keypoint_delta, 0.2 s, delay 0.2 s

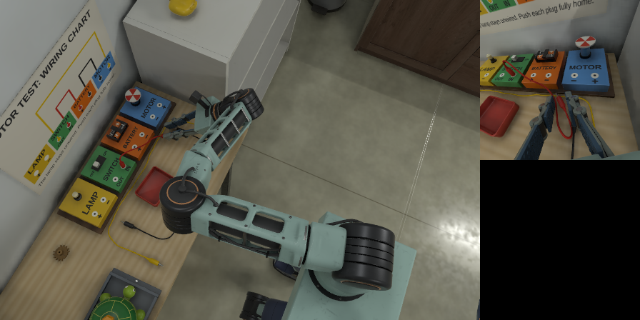R -147 1098 513, -77 64 2, 5 2 100, 25. Base. Camera 1140, 5 93 36, 100 -5 0

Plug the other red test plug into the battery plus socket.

R495523498493492506496493506 B500500500
